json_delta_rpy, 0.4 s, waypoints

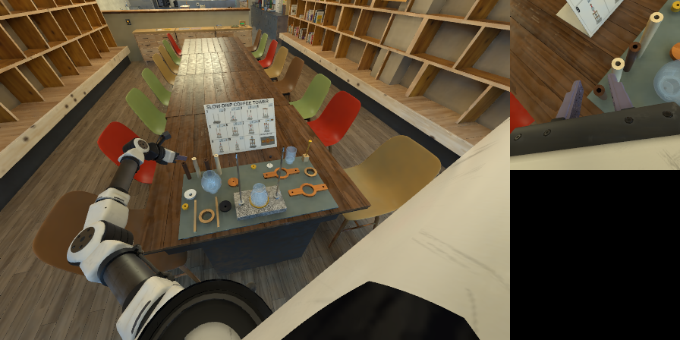R 972 -75 890, 35 -60 -72, -86 -51 0, 40. Base. Head -32 46. Camera 238 -42 1463, 59 -37 -72, -53 -85 0

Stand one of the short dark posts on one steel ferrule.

{"arm": {"position": {"x": 0.4, "y": 0.1, "z": -60.7}, "rotation": {"roll": 0.1, "pitch": -0.1, "yaw": 0.1}}}
